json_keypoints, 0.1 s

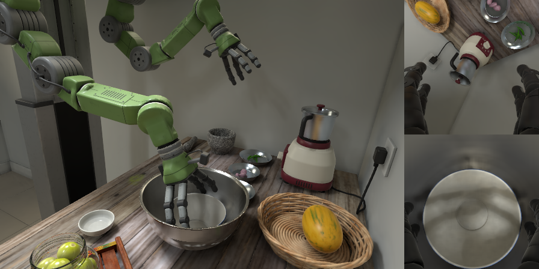R 588 -159 75, 45 4 -89, 7 -100 0, 126, tips 18 -88 138, 18 88 138, -18 88 138, -18 -88 138. L 554 228 371, 61 4 -79, -56 73 -39, 126, tips 18 74 147, 18 -74 147, -18 -74 147, -18 74 147. Camera 816 -614 457, -41 84 -34, 89 45 4
{"right": {"points": [533.7, -163.0, 181.8, 582.2, -85.9, 74.9, 593.1, -231.6, 74.5], "thumb": [18.1, -87.7, 138.2], "index": [18.4, 87.6, 138.0], "middle": [-18.4, 87.5, 137.8], "ring": [-18.4, -88.0, 137.9]}, "left": {"points": [481.4, 223.3, 466.4, 513.6, 281.4, 342.7, 595.4, 174.9, 400.2], "thumb": [18.4, 74.0, 146.6], "index": [18.4, -74.1, 146.5], "middle": [-18.4, -74.1, 146.5], "ring": [-18.4, 74.1, 146.5]}}

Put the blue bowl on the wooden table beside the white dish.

{"right": {"points": [532.9, -163.5, 169.9, 581.8, -86.4, 63.1, 592.7, -232.1, 62.8], "thumb": [18.1, -87.8, 138.2], "index": [18.4, 87.9, 137.9], "middle": [-18.4, 87.1, 138.1], "ring": [-18.4, -87.7, 138.0]}, "left": {"points": [481.5, 223.3, 466.4, 513.7, 281.4, 342.6, 595.5, 174.8, 400.1]}}
